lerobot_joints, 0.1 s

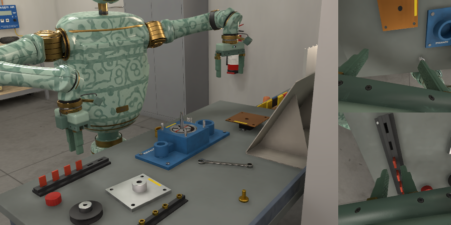R joints 90 67 -93 115 -127 99 -82, 424 -324 89, -1 0 -100, 99 17 -1, 26. L joints 124 71 -110 113 136 -112 68, 420 362 212, 0 0 -100, -17 -99 0, 103. Torso joints 331. Base. Camera 1332 -673 491, -75 58 -31, 62 78 -4
{"right_j1.pos": 90.1, "right_j2.pos": 66.8, "right_j3.pos": -93.4, "right_j4.pos": 114.5, "right_j5.pos": -126.9, "right_j6.pos": 99.1, "right_j7.pos": -81.9, "right_grip.pos": 23, "left_j1.pos": 123.6, "left_j2.pos": 71.1, "left_j3.pos": -109.9, "left_j4.pos": 113.4, "left_j5.pos": 136.1, "left_j6.pos": -111.9, "left_j7.pos": 67.8, "left_grip.pos": 94, "t1.pos": 330.7, "forward.pos": 0.0, "left.pos": 0.0, "turn_left.pos": 0.0}

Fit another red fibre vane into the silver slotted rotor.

{"right_j1.pos": 89.5, "right_j2.pos": 66.7, "right_j3.pos": -93.5, "right_j4.pos": 114.7, "right_j5.pos": -127.2, "right_j6.pos": 98.2, "right_j7.pos": -81.5, "right_grip.pos": 23, "left_j1.pos": 123.6, "left_j2.pos": 71.1, "left_j3.pos": -109.9, "left_j4.pos": 113.4, "left_j5.pos": 136.1, "left_j6.pos": -111.9, "left_j7.pos": 67.8, "left_grip.pos": 94, "t1.pos": 330.7, "forward.pos": 0.0, "left.pos": 0.0, "turn_left.pos": 0.0}
